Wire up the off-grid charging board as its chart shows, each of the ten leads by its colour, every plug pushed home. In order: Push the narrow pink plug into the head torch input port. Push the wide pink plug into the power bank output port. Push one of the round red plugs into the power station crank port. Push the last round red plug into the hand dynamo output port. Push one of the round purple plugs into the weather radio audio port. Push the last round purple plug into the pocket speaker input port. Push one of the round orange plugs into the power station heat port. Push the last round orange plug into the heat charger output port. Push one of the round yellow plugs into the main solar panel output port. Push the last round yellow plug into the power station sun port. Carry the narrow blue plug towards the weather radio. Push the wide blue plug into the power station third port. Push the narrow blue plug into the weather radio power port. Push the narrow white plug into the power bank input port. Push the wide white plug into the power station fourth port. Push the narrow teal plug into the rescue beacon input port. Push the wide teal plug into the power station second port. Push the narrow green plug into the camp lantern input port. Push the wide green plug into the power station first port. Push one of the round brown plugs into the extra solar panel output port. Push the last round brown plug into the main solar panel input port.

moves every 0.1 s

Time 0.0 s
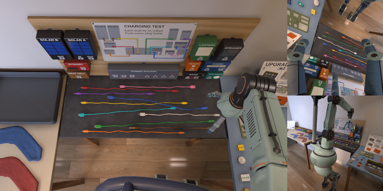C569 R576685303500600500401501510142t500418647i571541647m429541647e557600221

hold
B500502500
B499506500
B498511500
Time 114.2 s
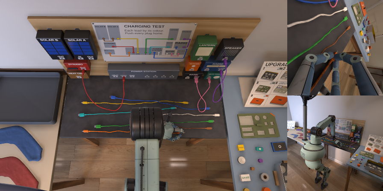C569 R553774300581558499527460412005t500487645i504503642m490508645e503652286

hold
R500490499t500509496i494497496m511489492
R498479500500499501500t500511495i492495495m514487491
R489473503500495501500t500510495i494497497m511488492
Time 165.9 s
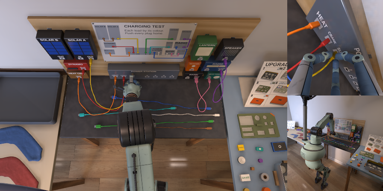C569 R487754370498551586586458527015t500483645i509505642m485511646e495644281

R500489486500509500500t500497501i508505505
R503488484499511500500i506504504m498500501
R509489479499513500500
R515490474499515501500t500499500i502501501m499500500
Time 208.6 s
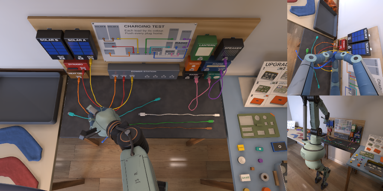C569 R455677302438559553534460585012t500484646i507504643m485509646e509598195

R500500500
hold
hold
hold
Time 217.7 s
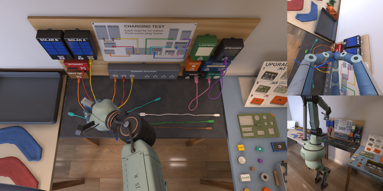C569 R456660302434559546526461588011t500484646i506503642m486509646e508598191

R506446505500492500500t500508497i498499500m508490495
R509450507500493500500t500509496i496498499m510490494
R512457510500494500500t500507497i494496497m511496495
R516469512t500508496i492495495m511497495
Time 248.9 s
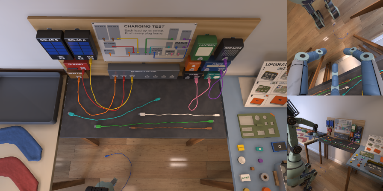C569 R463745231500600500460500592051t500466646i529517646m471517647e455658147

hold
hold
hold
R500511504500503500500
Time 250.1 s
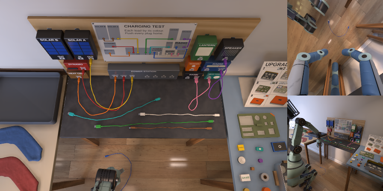C569 R465782245500600500496500600041t500471646i525514646m476514646e458664179

R501553516501514500500t500499501i502501501m498501501
R501555514501514500500
R501555512501514500500i502501501
R501555510501514500500
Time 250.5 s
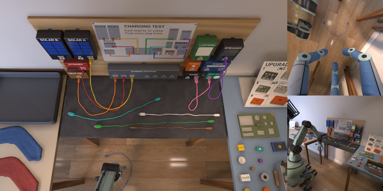C569 R465806251500600500517500599043t500470647i526515647m475514647e460674198

R501555509501514500500
R501555508501513500500
R501556507501513500500
R501555506501513500500
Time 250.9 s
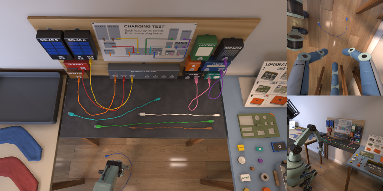C569 R465830255500600500537500593044t500470647i526515647m474515647e461689215

R501555506500512500500
R501554507500512500500
R500550506501512500500
R500538504501509500500
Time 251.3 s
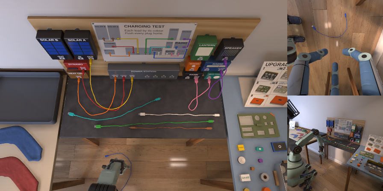C569 R466853257500600500553500585044t500470647i526515647m474515647e463708228

R500527503500506499500
R500514502
R500506500501501500500
hold
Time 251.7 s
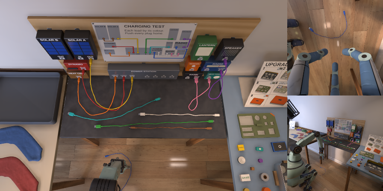C569 R466861258500600500558500582044t500470647i526515647m474515647e463715232

R500501500
R500500501
hold
hold
hold
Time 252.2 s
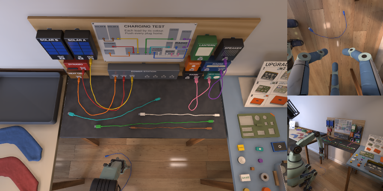C569 R466861258500600500558500582044t500470647i526515647m474515647e463715232

R500507499500497501500
R501514497501493502500t500501500i499500500
R502522496501488503500
R502527495502485504500t500502499i498499499m502499499
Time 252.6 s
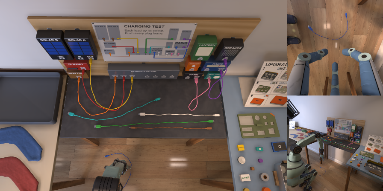C569 R466868257497600501547501588043t500471647i525515647m474515647e464720233

R501530494502483505500t500501500i499499500m501500500
R502530494502482505500t500501500
R502530495502483505500t500504499i496497499m505497499
R502531495502482505500t500501500i499500500m501500500
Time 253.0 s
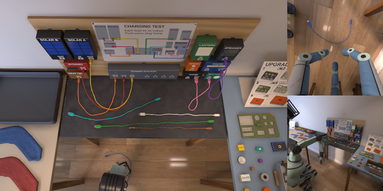C569 R467881254489599501523501597037t500473646i523513646m477513646e469732236

R502530495501482505500
R501530495501482504500t500499500i500500501m500499500
R501531495501482504500m499500500
R502530495501483504500
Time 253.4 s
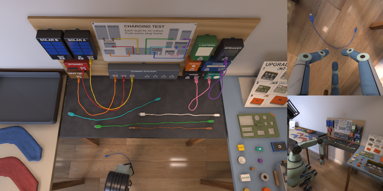C569 R467895251482598498496501600038t500473646i523513647m477513646e472746238

R502528493500484504500
R501525492500485503500
R501523492500486503500
R501522492500487503500m501500500
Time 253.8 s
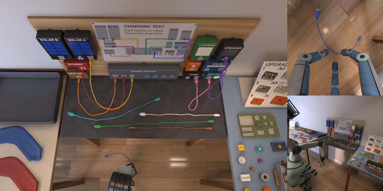C569 R468906248478597493474500596038t500473646i523513647m476514646e475758237

R502522491500488502500
R501522490499488502500
R500521490499488502500
R500522490499487502500
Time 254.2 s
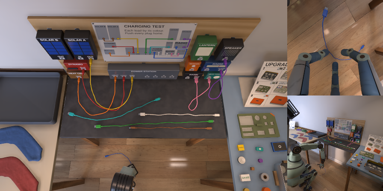C569 R468915243476596488456500590038t500473646i523513647m477514646e476768236

R501522490499487502500
R501521491499488501500
R500521490499488501500
R500522490499487502500
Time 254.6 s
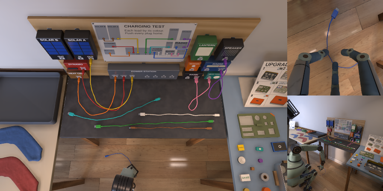C569 R468924239477596482442501581037t500473646i523513647m477513646e475779233

R501522490499487502500
R501522490499487501500
R500521490499487501500
R500521491499488501500
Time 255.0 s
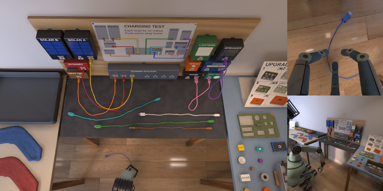C569 R468934234478594475425500566037t500473646i523513647m477513646e474790229

R500517492499490501500
R500513494500493501500
R500508497500496500500
R500504498500498500500
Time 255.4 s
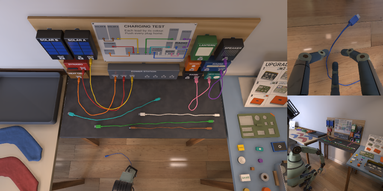C569 R468939232480594472419500559037t500473646i523513647m477513646e473796226

R500502499500499500500
hold
hold
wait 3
R500510496499497501500
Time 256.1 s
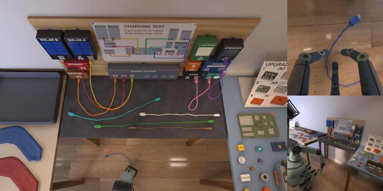C569 R469940232480594472419500558037t500473646i523513647m477513646e473797226

R499519492498495501500i499500499
R499521490498495501500t500503500i495497498m505497499
R499519492499496501500t500502501i499500500m501499501
R498516494t500504499i494497498m505497498
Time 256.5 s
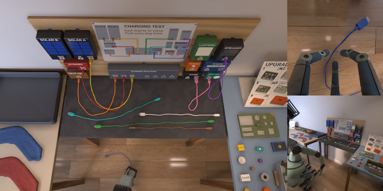C569 R468948228480593468415500553032t500475646i520512646m480512646e471808219

R498513495500499500500t500499500i501501500m499500500
R498512496t500501500i501500501
R497511496t500500501m498501501
hold
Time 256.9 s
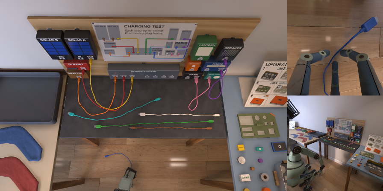C569 R467953226481593468414500552032t500476646i521512647m479512646e470815214

R500502500
hold
Rt500505500i495497500m504498500
hold
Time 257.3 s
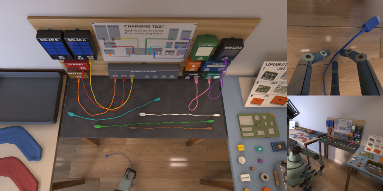C569 R467954226481593468414500552028t500478647i519511647m480511646e470816213

Rt500506500i495497500m504498500
Rt500506500i495497500m504498500
Rt500505500i495497500m504498500
Rt500506500i495497500m504498500
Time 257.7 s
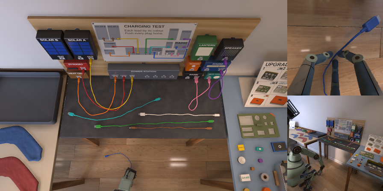C569 R467954226481593468414500552017t500485647i514508647m484509647e470815213

Rt500505500i495497500m504498500
Rt500505500i495497500m504497500
Rt500506500i494497499m504497500
Rt500506500i494496499m505497500
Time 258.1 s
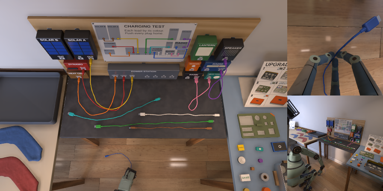C569 R467954226481593468414500552007t500490648i510506648m488507647e470815213

Rt500507499i493496499m506497499
Rt500508499i497498499m506496499
Rt500504498i497498498m507495498
Rm508495498
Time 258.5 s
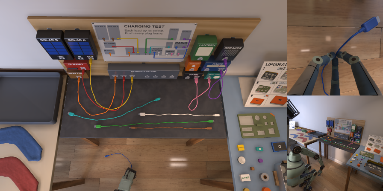C569 R467954226481593468414500552005t500492649i509507649m489506649e470815213

Rt500507497i494495497m505497497
Rt500513495i487492493m512494493
Rt500518490i480488487m519490487
Rt500521488i476485483m523486484
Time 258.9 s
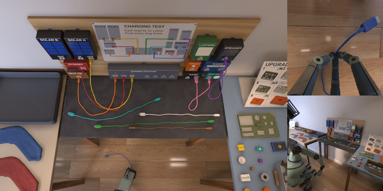C569 R467954226481593468414500552003t500494648i508506648m490507648e470815213

hold
hold
hold
hold
R500491502
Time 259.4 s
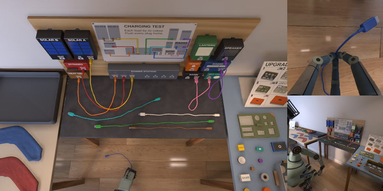C569 R467954226481593468414500552002t500494648i508505648m490507648e470815213

R500482504
R500478506
R501476507
R501474508500500499500
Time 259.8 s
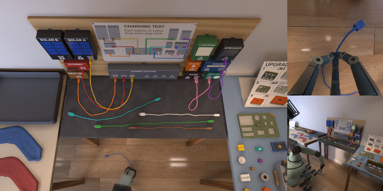C569 R467945229481593469414500552002t500494648i508505648m491507648e471804222

R500473510501500499500
R500470514502500499500
R500466518502500499500
R500465519502500499500
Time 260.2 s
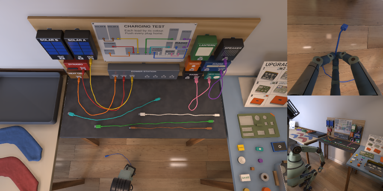C569 R468931235483594472415500552002t500494648i508505648m491507648e472788231

R500465519502500498500
R500465519503500498500
R500466519503500498500
R500466519502500498500
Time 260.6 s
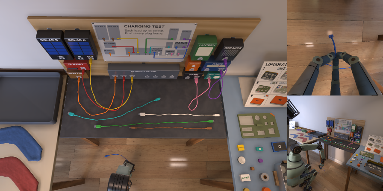C569 R468918242485596476415500552001t500494649i507506648m492507648e471772236

R499467518502500499500
R499474514502500499500
R500482510m516488487
R500490506
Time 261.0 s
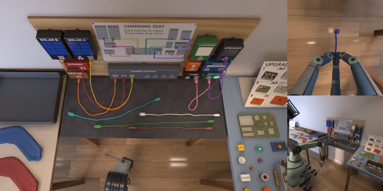C569 R468905250487597479415500552000t500493649i507505648m497505646e470761238

R500496503500500500500
R500498501
hold
hold
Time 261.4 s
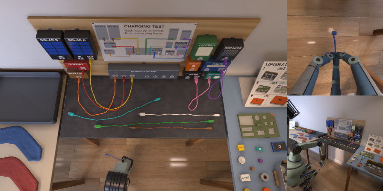C569 R468903250487597479415500552000t500493649i507505648m497506646e469759238

hold
hold
hold
hold
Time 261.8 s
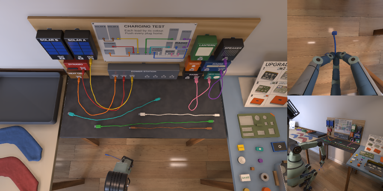C569 R468903250487597479415500552000t500493649i507505648m497506646e469759238

R500490502501503499500
R499477503501508499500
R499466504501512499500
R499458505502514499500
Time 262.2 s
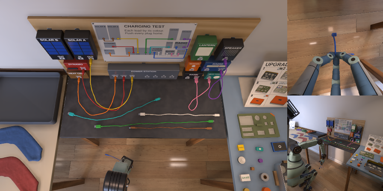C569 R467892252486598483422500563000t500493649i507505648m497506646e470750238

R498452506502516499500
R498451506501517498500
R498450505501517498500
R498450505501517498500
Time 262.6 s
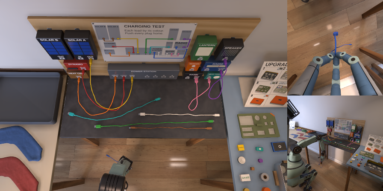C569 R466871254486598490441500581000t500493649i507505648m497506646e469729235

R498450504501517498500
R498450503501517498500
R499450501501517498500
R499451499500517498500
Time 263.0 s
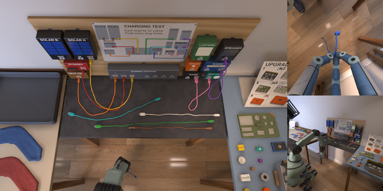C569 R466849256487599496464499593000t500493649i507505648m497506645e467708228

R499451497500517497500
R499450495500517497500
R499449493500517498500
R499449493500517498500
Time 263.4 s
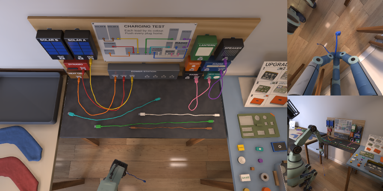C569 R465826253491600500489499599000t500493649i507504648m497506645e464689215

R499449493499517497500
R499450493499517497500
R499449493499517497500
R499449494499517497500
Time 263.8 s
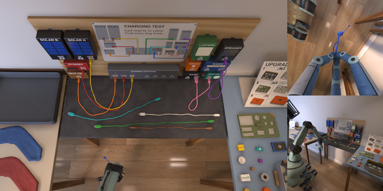C569 R465804250496600501515500599000t500493649i507504648m497506645e461674199

R499448493499517497500
R499447492499516498500
R499447491499516499500
R499447491499516499500
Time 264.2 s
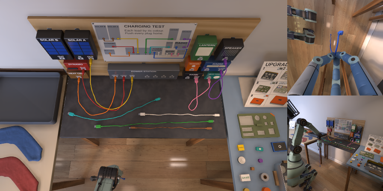C569 R465781247499600501539499592000t500493649i508504648m497506645e458665180

R498448491499515499500
R498448491499514500500
R499448490499514500500
R499448489500515500500
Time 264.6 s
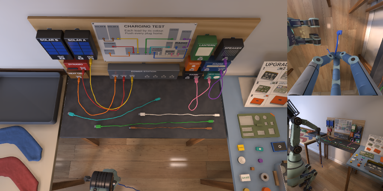C569 R464758242500600501558499581000t500494649i508504648m498506645e457660164

R499449489500514501500
R499448489499514501500
R499448490499514500500
R499449490499514500500
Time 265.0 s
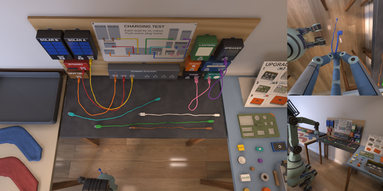C569 R464735237500600502575499567000t500494649i508504648m498506645e456658152

R499448489499514500500
R499449490499514500500
R499451491499514501500
R499454491498513501500
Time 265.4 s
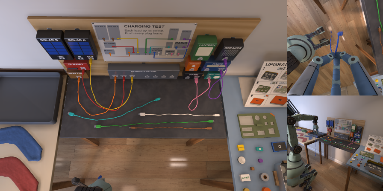C569 R463713233500600501587499549000t500494649i508504648m498507645e455658146

R499462492498510500500
R499474495499507500500
R500486498
hold
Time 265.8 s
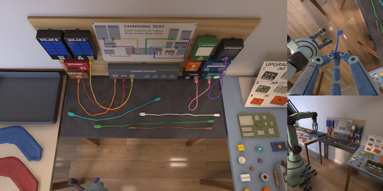C569 R463703231500600500591500541000t500494649i508504648m498507645e455658146

hold
hold
hold
hold
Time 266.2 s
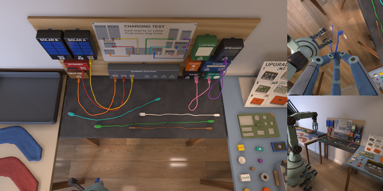C569 R463703231500600500591500542000t500494649i508504648m498507645e455658146

hold
hold
R500500501
hold
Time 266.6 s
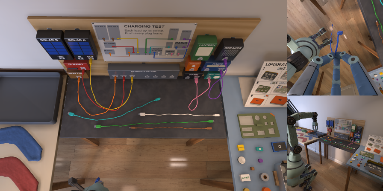C569 R463703231500600500591500542000t500494649i508504648m498507645e455658146

R500500500
hold
hold
hold
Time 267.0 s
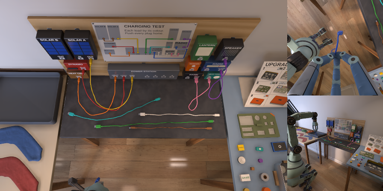C569 R463703231500600500591500542000t500494649i508504648m498507645e455658146

hold
R500498500
R500494500e500495500
R500489499e500489499
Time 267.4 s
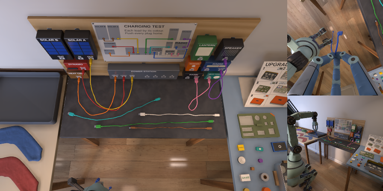C569 R463702231500600500591500542000t500494649i508504648m498507645e455657146

R500484499e500484499
R500480499e500481499
R500476500e500479500
R500473500e500478500
